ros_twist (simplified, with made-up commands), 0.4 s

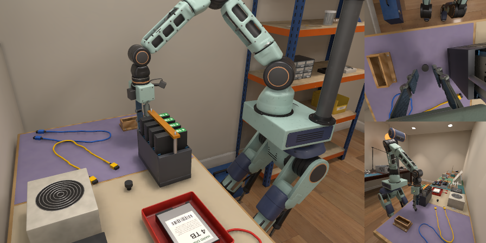R 515 -141 70, -1 -1 -100, -26 97 -1, 45. Base. Camera 696 808 569, -30 -84 -44, -94 33 1

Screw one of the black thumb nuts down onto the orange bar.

twist: {linear: {x: 0.001, y: 0.001, z: -0.096}, angular: {x: 0.00, y: 0.00, z: 0.00}}
gripper: {position: 0.045}
cmd_vel: {linear: {x: 0.000, y: 0.000}, angular: {z: 0.000}}
